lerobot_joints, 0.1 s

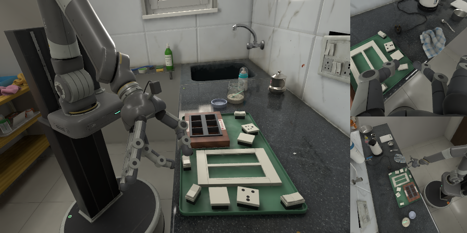R joints 1 5 -10 133 -6 -9 100, 626 -105 144, 74 -14 -66, -17 -99 1, 34, tips 0 -36 176, 30 125 157, 0 21 178, -30 125 157. Torso joints 685. Base. Camera 864 -397 444, -54 70 -46, 82 57 -9
{"j1.pos": 1.1, "j2.pos": 5.4, "j3.pos": -9.9, "j4.pos": 132.9, "j5.pos": -6.2, "j6.pos": -8.5, "j7.pos": 100.0, "grip.pos": 22, "thumb_x.pos": 0.0, "thumb_y.pos": -35.5, "thumb_z.pos": 176.1, "index_x.pos": 30.3, "index_y.pos": 124.6, "index_z.pos": 157.1, "middle_x.pos": 0.0, "middle_y.pos": 21.4, "middle_z.pos": 177.9, "ring_x.pos": -30.3, "ring_y.pos": 124.6, "ring_z.pos": 157.1, "t1.pos": 685.1, "forward.pos": 0.0, "left.pos": 0.0, "turn_left.pos": 0.0}

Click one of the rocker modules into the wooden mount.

{"j1.pos": 10.4, "j2.pos": 6.3, "j3.pos": -1.4, "j4.pos": 132.9, "j5.pos": -20.4, "j6.pos": -10.2, "j7.pos": 111.8, "grip.pos": 16, "thumb_x.pos": 0.0, "thumb_y.pos": -29.5, "thumb_z.pos": 176.1, "index_x.pos": 30.3, "index_y.pos": 124.8, "index_z.pos": 157.0, "middle_x.pos": 0.0, "middle_y.pos": 16.4, "middle_z.pos": 177.9, "ring_x.pos": -30.3, "ring_y.pos": 124.8, "ring_z.pos": 157.0, "t1.pos": 685.1, "forward.pos": 0.0, "left.pos": 0.0, "turn_left.pos": 0.0}
